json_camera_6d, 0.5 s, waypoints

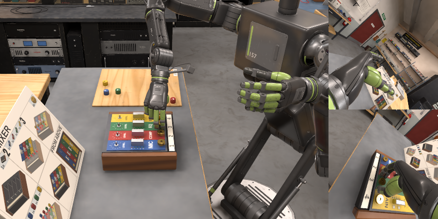R -10 42 1182, 0 83 56, -17 55 -82, 33, tips 16 23 125, 24 71 125, 6 71 125, -10 40 66, -21 39 60. L 189 -70 766, -95 -25 18, 28 -41 87, 96, tips 15 12 123, 21 -106 124, 4 -106 125, -13 -107 122, -28 -104 102. Base. Camera 782, 2 -83 -55
{"right": {"position": [-0.010, 0.042, 1.182], "rotation": [0.985, 0.093, -0.143, -0.170, 0.553, -0.816], "gripper": 0.033, "thumb": [0.016, 0.023, 0.125], "index": [0.024, 0.071, 0.125], "middle": [0.006, 0.071, 0.125], "ring": [-0.010, 0.040, 0.066], "little": [-0.021, 0.039, 0.060]}, "left": {"position": [0.189, -0.070, 0.766], "rotation": [0.144, -0.875, -0.462, 0.277, -0.413, 0.868], "gripper": 0.096, "thumb": [0.015, 0.012, 0.123], "index": [0.021, -0.106, 0.124], "middle": [0.004, -0.106, 0.125], "ring": [-0.013, -0.107, 0.122], "little": [-0.028, -0.104, 0.102]}, "base": [0.000, 0.000, 0.000]}

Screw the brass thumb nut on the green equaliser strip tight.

{"right": {"position": [-0.013, 0.041, 1.180], "rotation": [0.935, -0.199, 0.292, 0.354, 0.524, -0.774], "gripper": 0.033, "thumb": [0.016, 0.023, 0.125], "index": [0.024, 0.071, 0.125], "middle": [0.006, 0.071, 0.125], "ring": [-0.010, 0.040, 0.066], "little": [-0.021, 0.039, 0.060]}, "left": {"position": [0.188, -0.070, 0.766], "rotation": [0.145, -0.875, -0.461, 0.276, -0.412, 0.868], "gripper": 0.096, "thumb": [0.015, 0.012, 0.123], "index": [0.021, -0.106, 0.124], "middle": [0.004, -0.106, 0.125], "ring": [-0.013, -0.107, 0.122], "little": [-0.028, -0.104, 0.102]}, "base": [0.000, 0.000, 0.000]}
